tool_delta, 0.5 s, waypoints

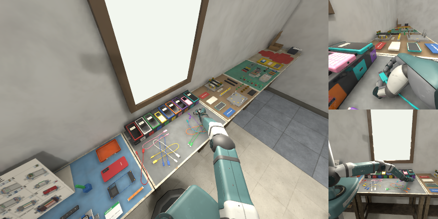R 313 828 676, -42 71 57, 80 -2 60, 17, tips 19 24 106, 18 69 107, 6 43 74. Base. Head 52 50. Camera 826, 0 77 64, 100 0 0

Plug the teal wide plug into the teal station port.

R490500509500499500499t498498500i500494501m500500500 B500500500
